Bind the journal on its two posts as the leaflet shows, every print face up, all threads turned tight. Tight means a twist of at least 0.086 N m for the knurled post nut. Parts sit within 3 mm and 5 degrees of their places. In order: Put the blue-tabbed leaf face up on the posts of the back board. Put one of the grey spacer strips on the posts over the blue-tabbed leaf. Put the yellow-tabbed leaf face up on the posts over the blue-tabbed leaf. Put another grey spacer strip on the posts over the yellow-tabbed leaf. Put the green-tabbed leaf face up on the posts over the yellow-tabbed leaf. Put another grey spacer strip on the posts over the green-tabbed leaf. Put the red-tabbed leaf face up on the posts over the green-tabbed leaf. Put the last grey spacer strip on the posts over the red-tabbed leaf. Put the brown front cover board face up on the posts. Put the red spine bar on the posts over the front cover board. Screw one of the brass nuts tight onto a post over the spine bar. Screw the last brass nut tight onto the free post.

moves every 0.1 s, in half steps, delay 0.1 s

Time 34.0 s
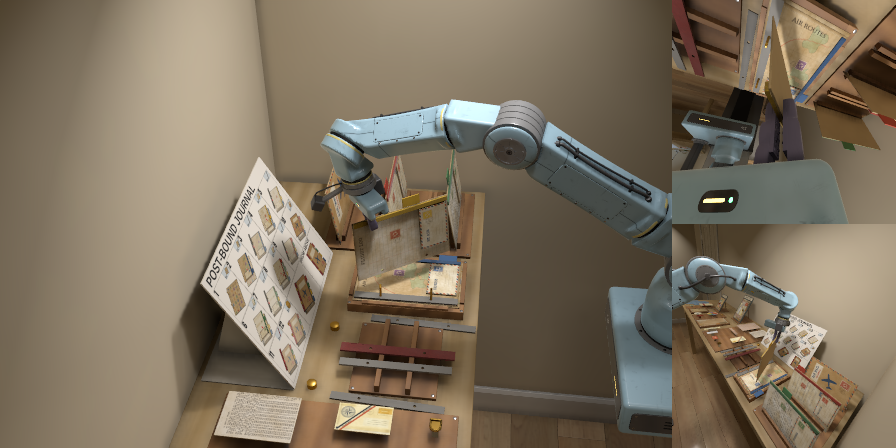C537 R510760596522598497464511593005e573692569

R504546510
R500534500
R500520497
hold
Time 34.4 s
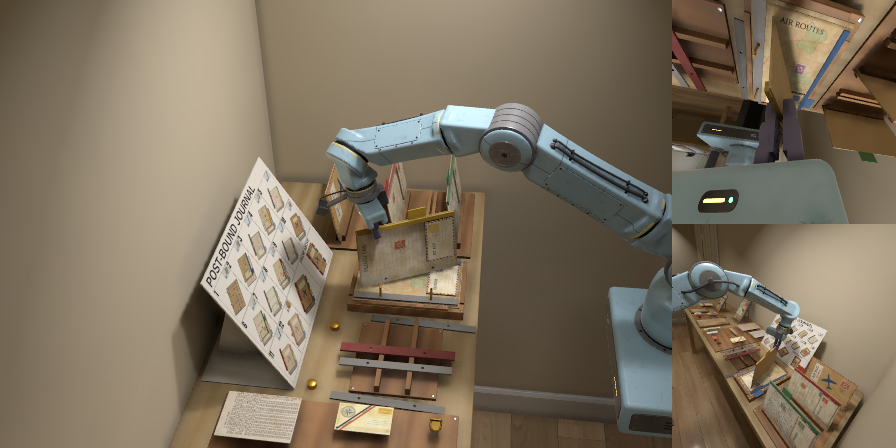C537 R511769599522597494474512596005e572695572

hold
hold
R500502500500500500512
hold
hold
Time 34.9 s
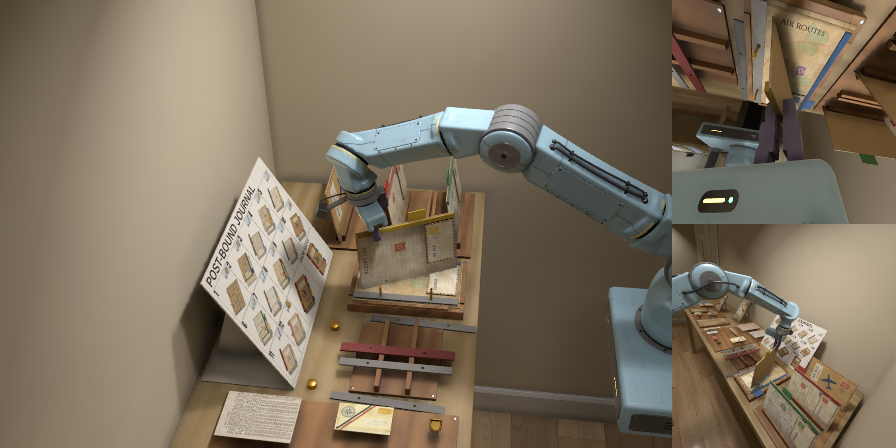C537 R511769599522597494474512596005e571696572

hold
R501500501496500501500
R506500503487502501500
R516500507480502508500
